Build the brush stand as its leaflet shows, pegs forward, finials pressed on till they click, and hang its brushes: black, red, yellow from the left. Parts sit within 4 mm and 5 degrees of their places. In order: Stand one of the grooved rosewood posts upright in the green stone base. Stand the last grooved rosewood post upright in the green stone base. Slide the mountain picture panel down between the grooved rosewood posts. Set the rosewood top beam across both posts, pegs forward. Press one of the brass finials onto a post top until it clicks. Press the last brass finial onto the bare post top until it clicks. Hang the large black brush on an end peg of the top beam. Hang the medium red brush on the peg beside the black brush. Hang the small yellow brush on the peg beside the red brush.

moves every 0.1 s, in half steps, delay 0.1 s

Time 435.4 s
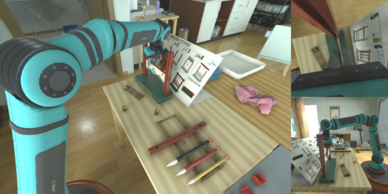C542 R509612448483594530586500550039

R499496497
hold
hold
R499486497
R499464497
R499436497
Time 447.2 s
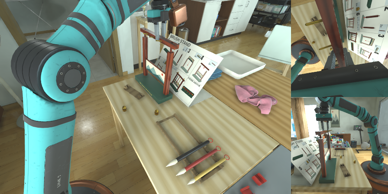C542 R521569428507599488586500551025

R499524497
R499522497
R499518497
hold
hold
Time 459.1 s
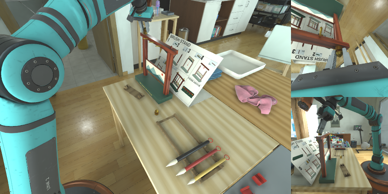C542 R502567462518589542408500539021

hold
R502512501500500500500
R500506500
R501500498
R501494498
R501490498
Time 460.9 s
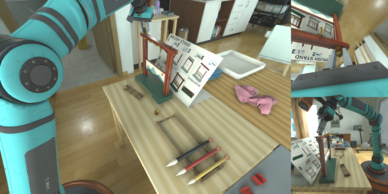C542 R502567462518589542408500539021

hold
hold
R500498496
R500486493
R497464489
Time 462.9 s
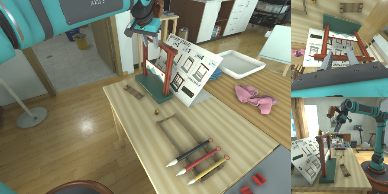C542 R509570407524589538415500553042

R511600411501510498500
R510604416500510500500
R510608420500510500500
R510610424501510498500
R509612429501508498500
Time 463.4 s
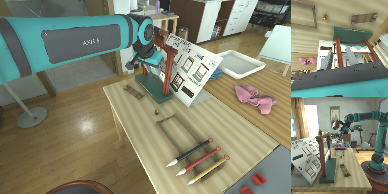C542 R512595386528589537420500560042

R509614438501508498500
R510616448501508498500
R510614464
R509604477
R508588491500502500500
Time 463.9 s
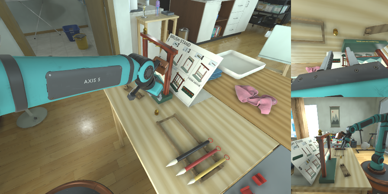C542 R514618375531588537423500564042

R507570500
R504546505
R501524503
hold
hold
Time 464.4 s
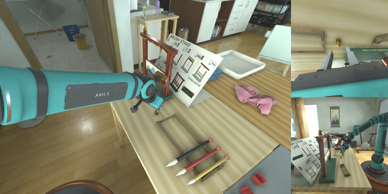C542 R516634375531588536424500565042

hold
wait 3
R499498502
hold
hold
hold
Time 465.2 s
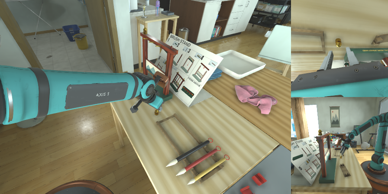C542 R516634375531588536424500565042

R502514501
R504532505
R506546506
R506546506
R504538505
R502528504
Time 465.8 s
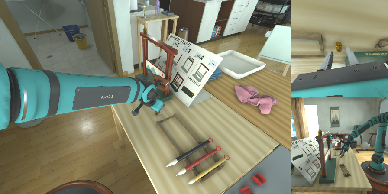C542 R517641376531588536424500565042

hold
R500504500
hold
hold
R498498499500500500460
R498498499500500500460
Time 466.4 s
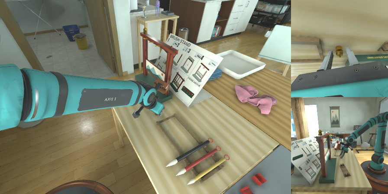C542 R517644377531588536424500565042

R498498499500500500462
hold
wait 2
R500486500
R498464499
R500436500
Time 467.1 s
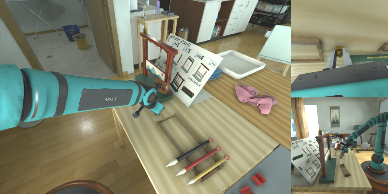C542 R517644377531588536424500565020

R498414499
R499396502
R499382506
R501372510501498498500
R502368513
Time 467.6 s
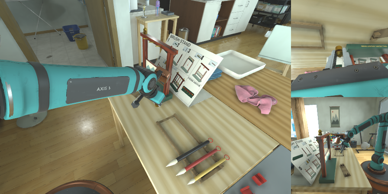C542 R517626377531588536424500565020

R503368518503498499500
R506368525503498499500
R509370531
R514374539500498500500
R519378546500498500500
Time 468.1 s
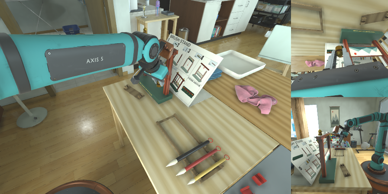C542 R519597382531587538423500564020

R524382554500498500500
R526384557500498500500
R529386561500496500500
R531392565
R534398569500498500500
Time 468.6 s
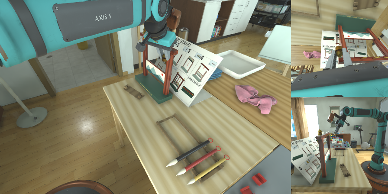C542 R524571394530588537422500562020

R534420569500498500500
R533454566
R528492551500498500500
R517522531
R506530510
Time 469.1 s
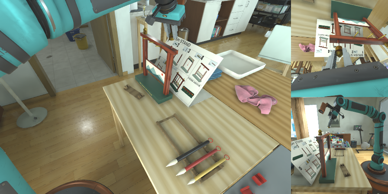C542 R532557409529588537421500561020

R500518500
hold
hold
hold
R499510497
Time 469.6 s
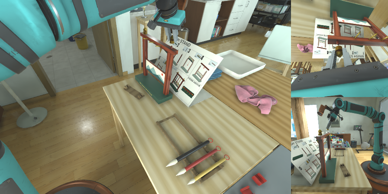C542 R533561410529588538421500561020

R499522497
R499526497
R499522497
R498516496
R499514497
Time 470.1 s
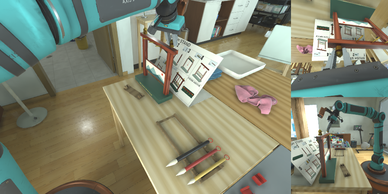C542 R533566410529588538421500561020

R498514499
R500514500
R500512500
R500510500500500500500
R500506500
R500500500
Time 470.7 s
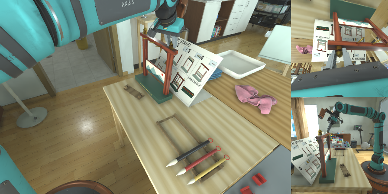C542 R533567410529588538421500561020

R500494500
R498490499
hold
R498490496
hold
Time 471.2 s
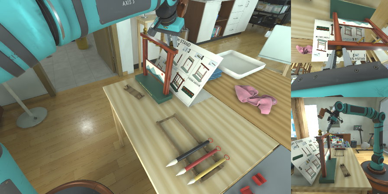C542 R533567410529588538421500561020

hold
hold
R499498497
R499502497
hold
R497500498
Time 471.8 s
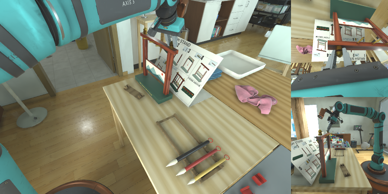C542 R533567410529588538421500561020

hold
hold
hold
R499498497500500500513
hold
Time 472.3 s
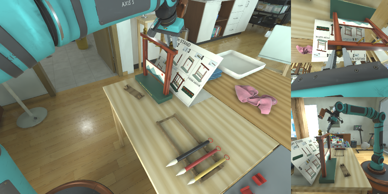C542 R533567410529588538421500561021

hold
hold
R498494499
R496476495
R493452489
R491426481
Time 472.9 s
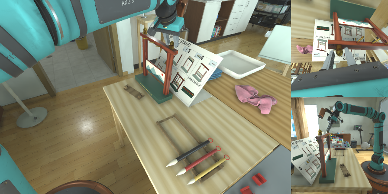C542 R532564409529588538421500561033

R493414468497504501500
R507436437488510505500
R523470407478516506500
R537516387472522509500
R541548383469524509500
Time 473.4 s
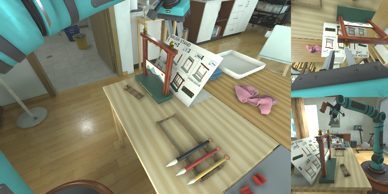C542 R534553397529591529425503566033

R544572387469524509500
R543580391470522508500
R543586395470522508500
R541588399467522508500
R540590401467522508500
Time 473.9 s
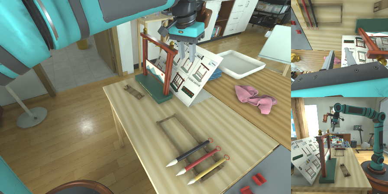C542 R543569373525597503436514576033

R540592401467522508500
R537594401467522508500
R536596403467522508500
R533596408469520509500
R532598410469520509500
